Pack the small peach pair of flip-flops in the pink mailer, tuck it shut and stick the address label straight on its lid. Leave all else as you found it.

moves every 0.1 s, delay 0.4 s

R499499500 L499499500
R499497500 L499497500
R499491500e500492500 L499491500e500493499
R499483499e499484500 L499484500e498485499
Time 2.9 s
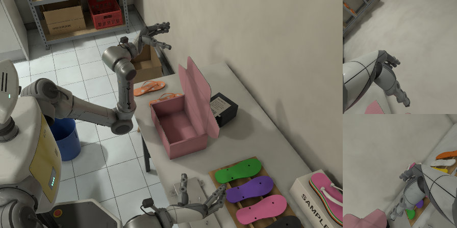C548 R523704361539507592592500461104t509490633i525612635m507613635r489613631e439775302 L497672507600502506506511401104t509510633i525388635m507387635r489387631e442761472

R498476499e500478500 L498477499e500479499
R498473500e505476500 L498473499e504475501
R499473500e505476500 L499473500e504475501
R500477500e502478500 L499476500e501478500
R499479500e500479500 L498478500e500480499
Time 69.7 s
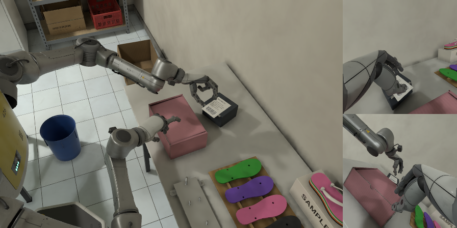C548 R495725427535585540558447562023t512509634i522548632m506549634r490618631e467703300 L539729474545584471412535467041t514478634i525421635m507421635r489457571e412696512

R538498481503481499500 L502505494511485505500t500497500i500501500m500501500
R535498483503483499500 L502511495511485505500t499503501i500499500m500498500r500500501
R530497486503486499500 L501517495511486505500m500499500
R522498490502490499500 L501520496511487504500
R512499493501494499500 L501519497509489504500
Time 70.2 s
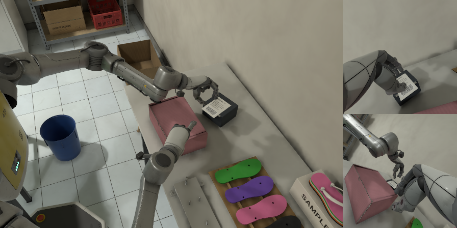C548 R513723416522581554531441575023t512509634i522548632m506549634r490618631e468689287 L540729472541591499420536452034t515474634i526423636m507424635r489457571e422697503

R505499497 L500514498506492503500
L499508498504496501500
L499503499503498500500
hold
L499499500
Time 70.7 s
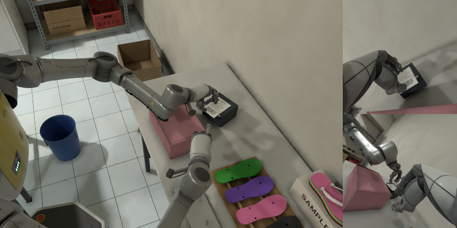C548 R525722410512579561515438577023t512509634i522548632m506549634r490618631e471683289 L541737472532592523430539441037t514476634i526423635m507423636r489457571e431701491

hold
hold
hold
hold
L499500501
hold
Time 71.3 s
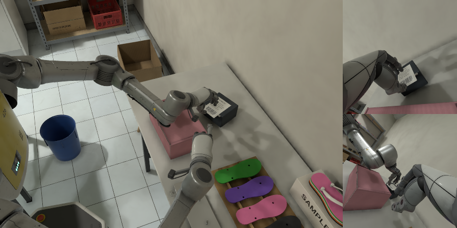C548 R525722411512579561515438577023t512509634i522548632m506549634r490618631e471683289 L541739472531591527431541440037t514476634i526423635m507423636r489457571e431702490

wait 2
R498499500 L499510502
L500520503
L502521505
L504516507500501500500
R499499500 L507509508
L509503508
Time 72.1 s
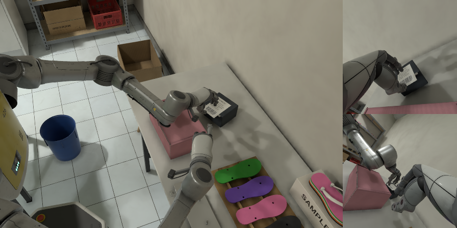C548 R525722411512579561515438577023t512509634i522548632m506549634r490618631e471683289 L541742473531591527431541440037t514476634i526423635m507423636r489457571e431704489

L506501506
hold
hold
hold
Rt501508500i503521503m501520502r498450494 L498499500t501495500i500503500m500502501
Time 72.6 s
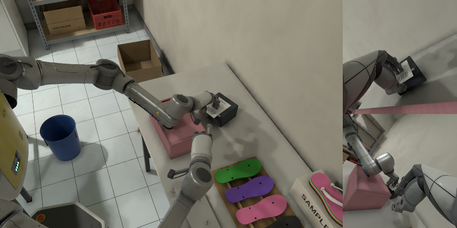C548 R525722411512579561515438577023t512509634i522548632m506549634r490618631e471683289 L545748476531591527431541441037t514476634i526423635m507423635r489457571e432705487

Rt502511500r499425461 L497498499t501494500i500504500m500504501
Rt502513500r500436439 L496496498t501494500i500504500
Rt502512500m500506500 L496496498t501495500i500504500m500506499
Rt502512500 L496495498t501496500i500504500m500506499
Rt500502500i500499500m500500499 L497495498t501496500i500504500m500506500
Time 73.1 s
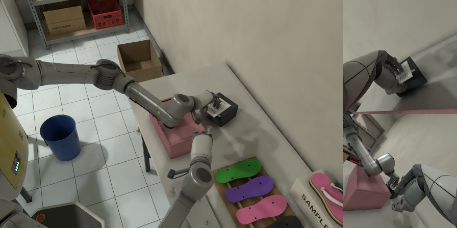C548 R525722411512579561515438577032t513515634i525563635m507563635r488569624e471683289 L545748476531591527431541441032t515472634i526425635m507424636r489457571e431705487

Rt500505499i500497499m500497499r500500498 L497495497t501496500i500504500m500505500
Rt500502500i501500500m499500500r501500500 L497496497t501496500i500504500m500505500
Rt500502500i500501500m500501500 L496497498t501496500i500504500m500505500e503497499
Rt500506499i500499500m500499500r500500499 L496498499t501496500i500505500m500505500
Rt501511498i499495499m500495499r500500497 L497498498t501496500i500505500m500505500
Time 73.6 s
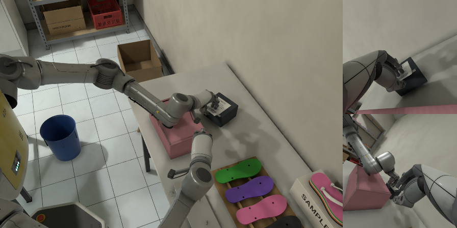C548 R525722411512579561515438577025t515527634i525568635m507568635r489543571e471683289 L544746475531591527431541440017t516466634i526431635m507433635r489457571e431705488

Rt501512497i499494499m500494498 L497500498t501496500i500505500m500501500
Rt500499501i500503501m500502501r500500501 L497501497t501495500i500505500m500501499
L497500498t501494500i500501500
L499492499t501494500
L501484501t501494498i499505498m500506498r500500499
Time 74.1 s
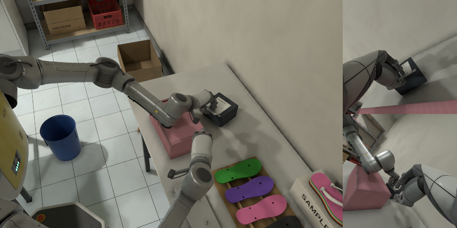C548 R525722411512579561515438577009t517538632i525564634m507564634r489543569e471683289 L543745474531591527431541440008t517461635i526438636m507436637r489457571e431704489

Rm500501500 L503477503t500494497i499507498m500506498r500500497
L504473504t500494497i499507498
L504469504t500492497i499507498m499505498r500500497e507484502
L503467504500500499500t500491497m499505498r500500497e507482503
L499462501502502497500t500490496r500500497e503483507
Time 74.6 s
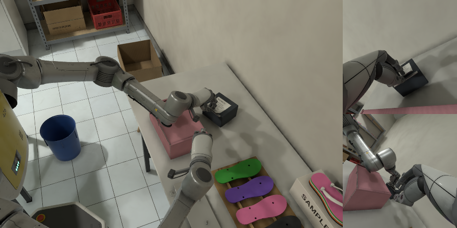C548 R525722411512579561515438577019t516533634i525569636m507568636r489543571e471683289 L543740475531591527431541440000t518455634i526440635m507440635r489457570e431702490

L494459497503504495500t500489496i499506498m500505498r500500497
L485462492504505494500t500488496i498506498r500499497
L476469489505506492500t500488496r500499497
L463480485507508490500t500488496r500499497e478502523
L453490483508509489500t499489496e472507525
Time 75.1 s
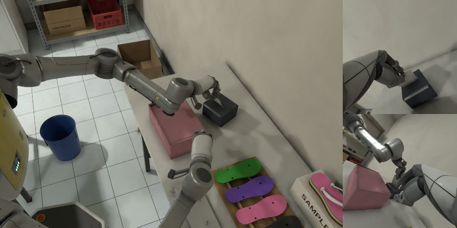C548 R525722411512579561515438577020t516533634i525569636m507569635r489543571e471683289 L544722475536589528431545444000t518455633i526442635m507442634r489456566e432694494

L448495481508510488500t499489496r500499498e468511524
L447498480507510488500t499489496e468513520
L451504481506509490500t499489496r500499499e472513515
L457510483506507492500t499489496r500499499e476514511
L467515487504505494500t498489496e482514505
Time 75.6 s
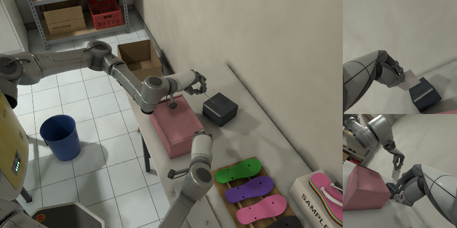C548 R525722411512579561515438577020t516533634i525569636m507569635r489543571e471683289 L525711468556577531434564460000t518454634i525442635m507442634r489455562e419695507

L476518490502503496500t498489496e487514502
L484515493501502498500t498489496
L490509495501501499500t498489496m499505498
L495504497t498489496
Lt498489496
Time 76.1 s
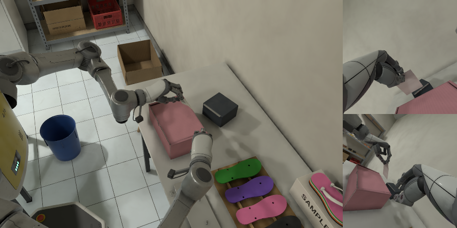C548 R525722411512579561515438577020t516533634i525569636m507569635r489543571e471683289 L505716460570565530440576474000t518454634i525442635m507442634r489454560e407702513

Lt497489496
Lt497489496
R498500502 L500500500500501500500t497489496
R494502516 L501504501500503500500t497489496
R489504532 L502509503499506500500t497489496
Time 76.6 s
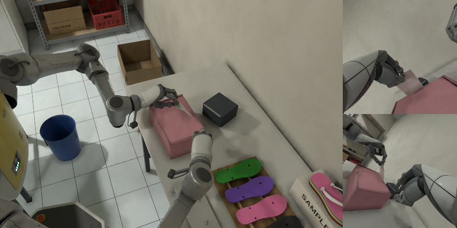C548 R525722411512579561515438577020t516533634i525569636m507569635r489543571e471683289 L503719459571564530441577475000t518454634i525442635m506442635r489454560e406704513

R486505540 L498511502t496489496
R486506540 L494511500t496489496m500505497
R486506539 L491512496500501499500t496489496i499506498
R487506539 L490514494t496489496e495507499
R487505538 L489516494500501500500t496489496e496507498
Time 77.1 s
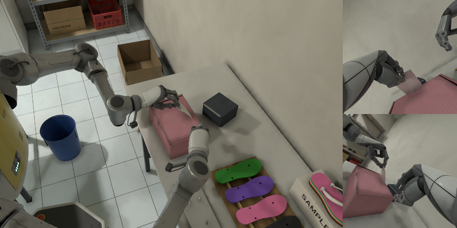C548 R522724422511579561515438577020t516533634i525569636m507569635r489543571e473686297 L503722460572565526439576478000t518454634i525442635m506442635r489454560e403704514

R486505539 L489517495t495489496e496508497
R486506539 L491517496t495489496e496510496
R487506538 L493517497t495489496e497510495
R487506536 L494517497t495489496e497509496
R488507533 L496514497t495489496e499507496
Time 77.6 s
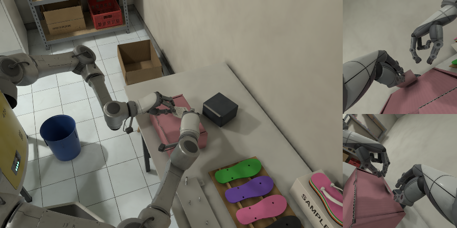C548 R516728444511579560515438577020t516533634i525569636m507569635r489543571e474692314 L498730457573564524439577478000t518454634i525442635m507442634r489454560e400708514

R491510522 L497509498t495489496
R494512511500501500500 Lt495489496
R495513506 L499499498t495489496
R495512505 Lt495489496
R496507503 Lt495489496
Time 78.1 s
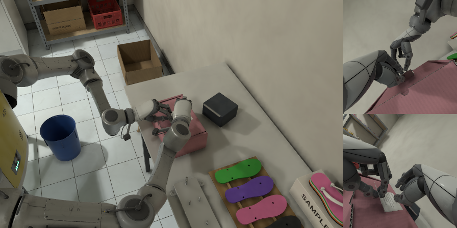C548 R510733462511579560515439578020t516533634i525569636m507569635r489543571e472698331 L496738457573564524440577478000t518454634i525442635m507442634r489454560e398712512

Lt495489496
Rt499497501 Lt495489496
R499501499t499496501 Lt495489496
Rt499495501 Lt495489496
Rt499494501 Lt495489496m500504498
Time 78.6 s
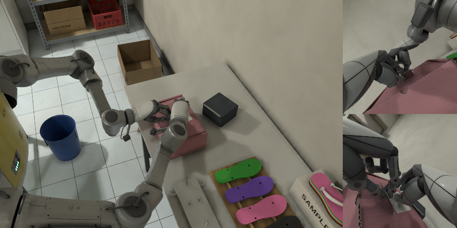C548 R509737465512579560515439577017t516536634i525569636m507569635r489543571e470702334 L496738457573564524439576478000t518455634i525442635m507443634r489454560e398712512

Lt495489496
Rt499493501 L499498498t495489496
Rt499493501 Lt495489496
Rt499492502 Lt495489495i499506498
Lt495489495
Rt498492502 Lt495488495
R504501500t498491502 Lt497494498i499503499m500502499
R512500504 L500498498t500500501i500499500m500499500
R518500507t498490502 L501497499
R519500507t498491501 L501497499t500501500i500499500m500499500
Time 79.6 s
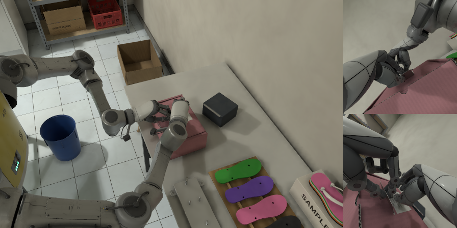C548 R509737465512579560515439577018t516535634i525569636m507569635r489543571e470702334 L496738457572564524439576478000t518455634i525442635m507443634r489454560e398712512

R515501505 L501497500i500499500m500498500
R510501502t498491501 L502496500t500501499i500498500
R506501501 Lt499505499i500495500m500495500r500500501
Lt499508499i500494500m500494501r500502505
Lt499508499r500501506
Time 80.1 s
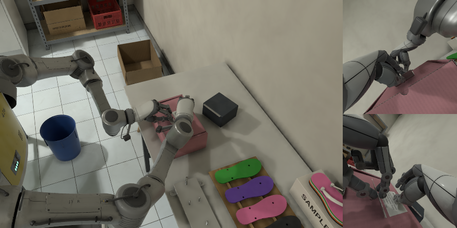C548 R515737468511579560515439577019t516533634i525569636m507569635r489543571e470698341 L497738456573564524439576478000t517457635i525441635m507442634r489454560e398712512

Lt499506500r500501506
Lr500501506
hold
L501497501499499504500t499506500i500495500m500495500r500501504
L506494503496498510500t498510500i500491500m500491501
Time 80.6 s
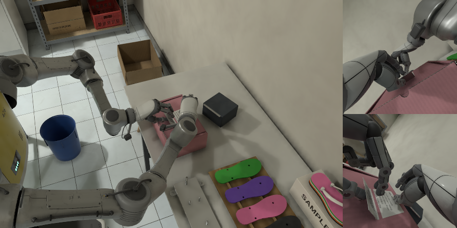C548 R518736469511579560515439577020t516533634i525569636m507569635r489543571e470698343 L497737457573564524439577478014t516466633i525435635m507435635r489455565e399711512

L509493503494498515500t498514499i500489500m500488500
R500501498 L509495503494499517500t497516499i500488500m500488500e513482503
L507497503494499517500t498514499e514481503
L505497502494498516500e514483501
L503498501494498517500t499506500
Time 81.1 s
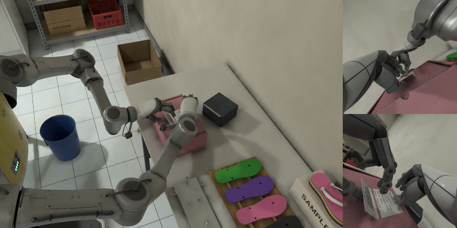C548 R518736469512579560515439577020t516532634i525569636m507569635r489543571e470698343 L499736457566572523433570474028t515473634i525429635m507429635r489456571e401709512

L501499500494498517500t499504501
L498499499494498516500t500502501
L496498497494498516500t500500501
L491497495496499512500t500500501
L486496492498500506500t501496500e503493501
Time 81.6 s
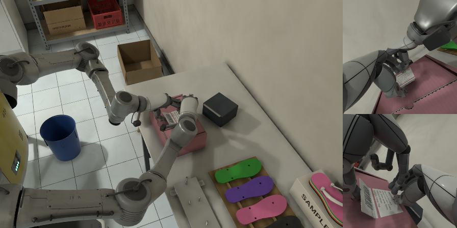C548 R518736469512579560515439577020t516532634i525569636m507569635r489543571e470698342 L501736459540591515416542466051t513486633i525419635m507419635r489456571e407700513

L481498491t501494500
L478500487
L480505488
L487511492
L494514496
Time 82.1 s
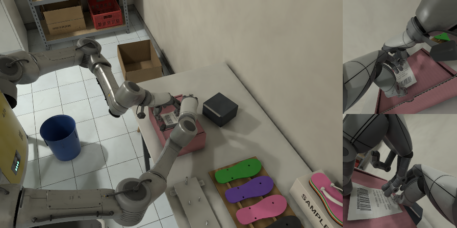C548 R518736469512579560515439577020t516532634i525569636m507569635r489543571e470698342 L496736456521597509411523462049t513484634i525419635m507419635r489456571e409697514

L497513498
L499509499
hold
hold
R501487497t498491502i500502500m500502500 L499488501t500502500i500497500m500497501e503490503
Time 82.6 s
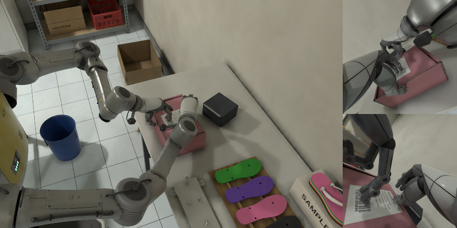C548 R518736469512579560515439577020t516532634i525569636m507569635r489543571e470698342 L489741453521597509410523462046t513481634i525419635m507419635r489456571e407702513

R501473493500501500500t498486501i500505500m500505500 L498475504t499505500i500492500m499492501e503482507
R499469483501504499500i500508500m500509500 L495469511501501498500t499508500i500491500m500490500
R497475471501508499500t499495499i500510500m500510500 L491472518501503496500m500493500
R495482458501513500500t500496499i500511500m500511500 L487478530502505492500m500497500
R494488450501516500500t499494499i500511500m500511500 L484484541503506490500
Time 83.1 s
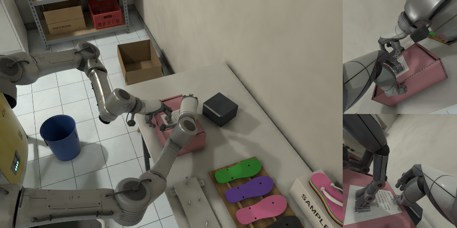C548 R518733468512579560516439577028t514525636i525570636m507570635r489543571e472694340 L489739453521597509411523462048t513481634i525417635m507417635r489456571e407698514

R494492446501517500500t499493499i500510500m500510500e490522450 L483487546503507489500e441472530
R495492446501517499500e488519454 L483487547503507488500e439468525
R495492446501518499500e487517458 L483487547503507488500e439468518
R495493446501518500500 L483488546503507488500e443467512
R495493446501518500500t500499500 L483488546503507488500
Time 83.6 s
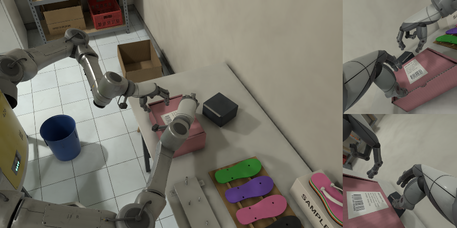C548 R517723449525578557531438572054t513515634i526585636m507586636r489543571e471701315 L484727469533594510411535469063t512489634i525409635m507409635r489456571e386687528

R495493448500518500500 L484488545503507488500
R496494453500516500500 L485490541503507490500
R497495460500514499500e489505479 L488492534502506492500
R498497471500510499500 L492495523501504494500
R499498482500506500500 L495497514501502496500
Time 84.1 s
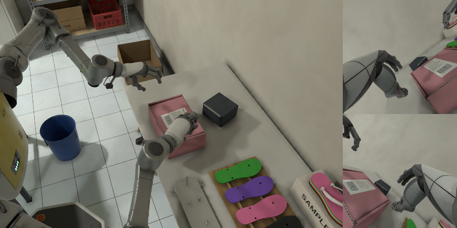C548 R515718420543577547552436556063t512511634i526590636m507590635r489543571e463708294 L477720494554584509418555483063t512489634i525409635m507409636r489456571e356668534

R499500492 L497499507
hold
hold
hold
hold
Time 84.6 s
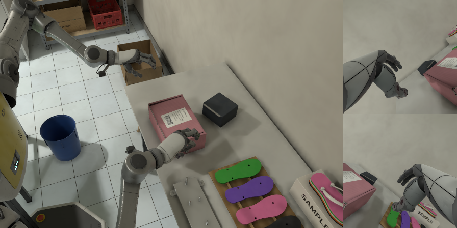C548 R514716404552576539561435545063t512511634i526590636m507590635r489543571e458710286 L473717508564577507424564491063t512489634i525409635m507409636r489456571e347662534

hold
R500499498
hold
hold
hold
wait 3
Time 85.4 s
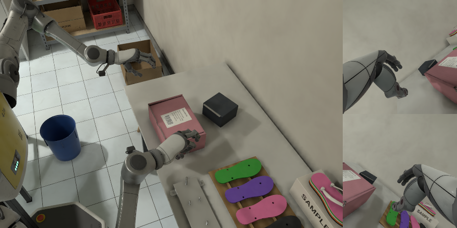C548 R514717403552576539561436546063t512511634i526590636m507590635r489543571e458710286 L472717508564577507424564491063t512489634i525409635m507409636r489456571e347662534

hold
hold
hold
hold
hold
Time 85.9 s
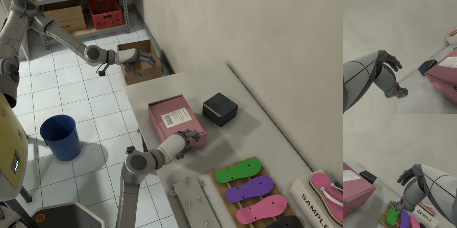C548 R514717403552576539561436546063t512511634i526590636m507590635r489543571e458710286 L472717508564577507424564491063t512489634i525409635m507409636r489456571e347662534

hold
hold
hold
hold
hold
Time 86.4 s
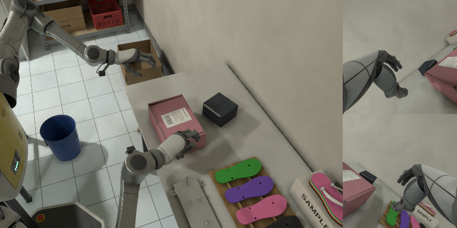C548 R514717403552576539561436546063t512511634i526590636m507590635r489543571e458710286 L472717508564577507424564491063t512489634i525409635m507409636r489456571e347662534

done
